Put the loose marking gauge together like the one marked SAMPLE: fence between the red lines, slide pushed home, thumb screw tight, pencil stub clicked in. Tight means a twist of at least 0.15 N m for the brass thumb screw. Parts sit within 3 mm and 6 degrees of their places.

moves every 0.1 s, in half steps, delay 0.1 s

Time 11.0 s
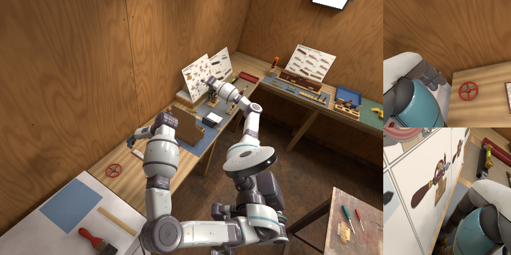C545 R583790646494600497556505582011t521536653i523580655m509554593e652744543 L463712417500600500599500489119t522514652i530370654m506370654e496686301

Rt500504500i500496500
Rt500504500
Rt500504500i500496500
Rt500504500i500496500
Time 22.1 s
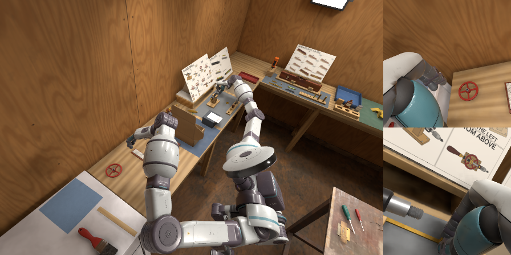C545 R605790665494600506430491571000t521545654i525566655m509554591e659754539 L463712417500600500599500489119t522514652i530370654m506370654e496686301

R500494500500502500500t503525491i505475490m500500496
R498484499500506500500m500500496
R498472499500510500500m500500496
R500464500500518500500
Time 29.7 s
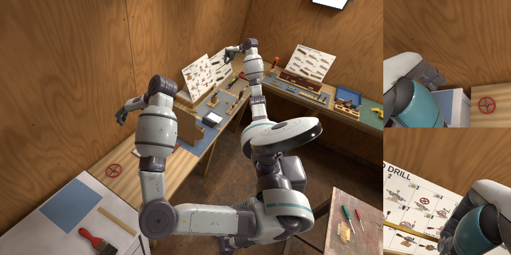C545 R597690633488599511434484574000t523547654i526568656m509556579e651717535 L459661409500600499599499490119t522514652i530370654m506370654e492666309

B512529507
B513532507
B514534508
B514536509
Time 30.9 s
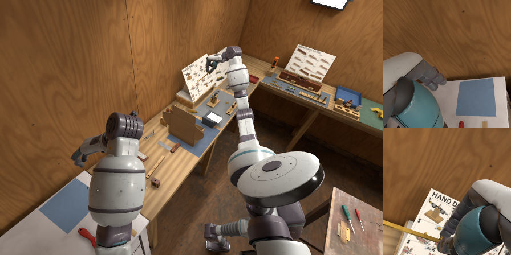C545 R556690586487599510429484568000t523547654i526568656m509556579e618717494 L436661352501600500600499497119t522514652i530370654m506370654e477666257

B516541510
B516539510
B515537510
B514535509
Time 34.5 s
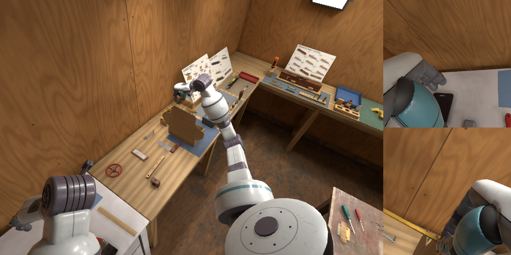C545 R501704504487599507422485561000t524547654i525568656m509556579e597733446 L419660302500600499600500504119t522514652i530370654m506370654e466666206

R477578429493494502500
R483588436493494502500
R487594441494494500500
R495598444496494501500e537556457
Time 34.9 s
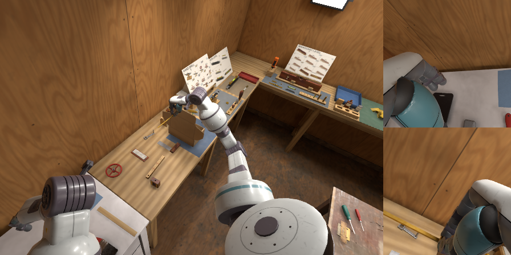C545 R497720489486599504420486559000t524547653i525568656m509556579e601744440 L419661302501600499600499504119t522514652i530370654m506370654e466666206

R503596444496494501500
R517594447496496501500
R531588451496496501500
R546588456496496501500
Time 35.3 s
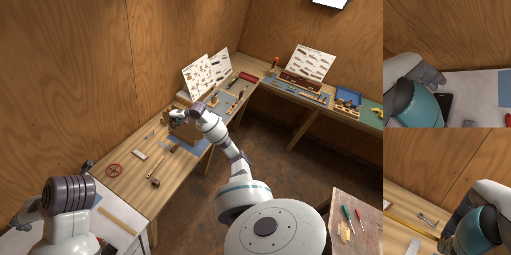C545 R498739478486599501419488557000t524547653i525568656m509556579e609756431 L419660302500600500600500504119t522514652i530370654m506370654e466666206

R558588458t503516495
R563586460496498501500
R567584461
R569584461496498499500
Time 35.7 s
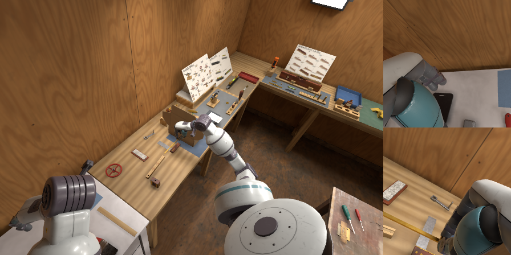C545 R510756469485599499418488556000t523547653i525567656m509556579e620767415 L419661302501600500600499504119t522514652i530370654m506370654e466666206

R569584461498496499500
R565580462498496499500
R557578466
R547570473496498499500
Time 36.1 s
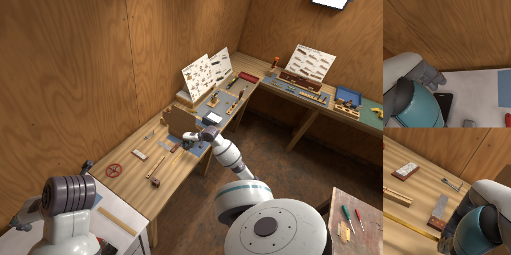C545 R523772462486599498417489554000t523547653i525567656m509556579e633775397 L419661302501600500600499504119t522514652i530370654m506370654e466666206

R536560480
R523546488t502516495
R513534494
R503520497
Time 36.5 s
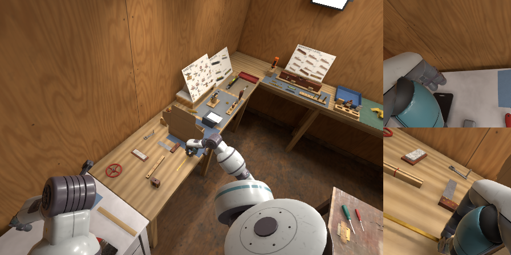C545 R529783458486599497416490554000t523547653i525567656m509556579e639778384 L419661302501600500600499504119t522514652i530370654m506370654e466666206

R501512498
hold
hold
hold
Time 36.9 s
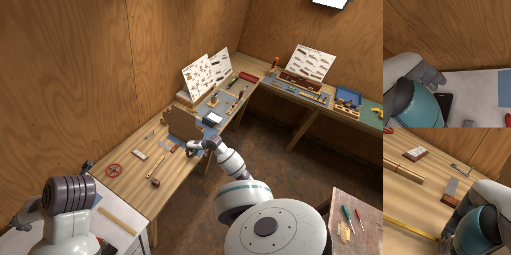C545 R530786458486599497416490554000t522547653i525567656m509556579e640779382 L419661302501600499600500504119t522514652i530370654m506370654e466666206

hold
R500502500500498500500
R500504500500494500500
R499508502500490500500
R499510502500488500500
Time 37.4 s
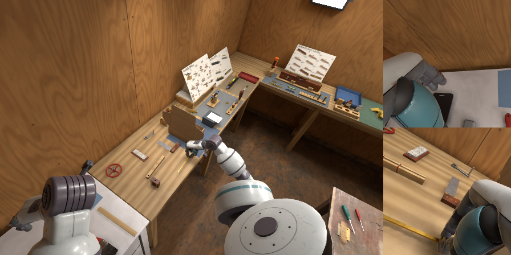C545 R530786458486599497415490552000t522547653i525567656m509556579e640779382 L419661302501600500600500504119t522514652i530370654m506370654e466666206

R500512500500490500500
R500510500500494500500
R500510500
R500508500
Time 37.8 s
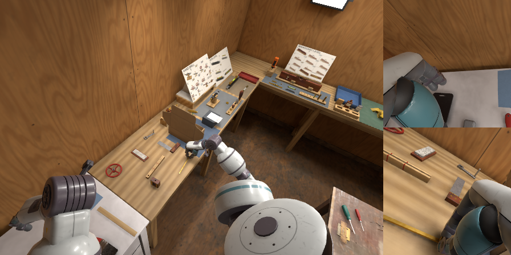C545 R530788458486599496412490546000t522547653i525567656m509556579e641778383 L419661302501600500600500504119t522514652i530370654m506370654e466666206

R502508501
R502508501
R500510500
R500500500
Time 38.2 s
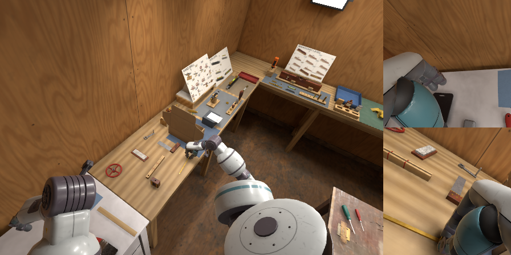C545 R530790458486599496412490547000t522547653i524568656m509556579e641778382 L419661302500600500600500504119t522514652i530370654m506370654e466666206

hold
hold
hold
hold
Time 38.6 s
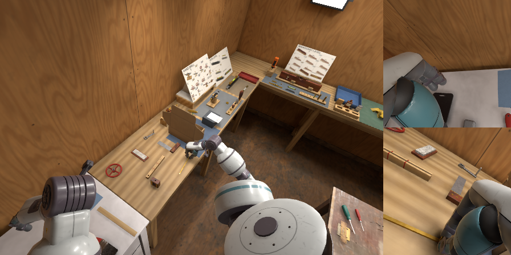C545 R530790458486599496412490547000t522547653i524568656m509556579e641778383 L419661302501600499600499504119t522514652i530370654m506370654e466666206

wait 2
Rt501512497i502487496
Rt501504499i501496499
R500500500t500499500i500501500
R500500500
Rt500499500
Rt500499500i500500499
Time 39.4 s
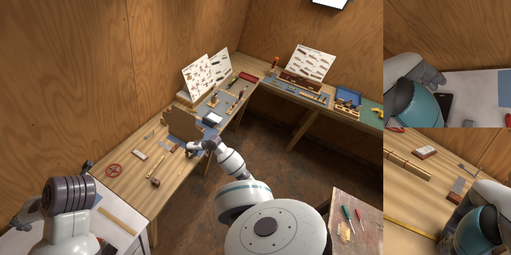C545 R530789458486599496412490547000t522546654i524570656m509556579e641778383 L419661302501600500600500504119t522514652i530370654m506370654e466666206

Rt500497499i499502499
Rt500493500i499507499m500499504
Rt500489500i499511499m500500505
Rt500493500i499507500m500497507
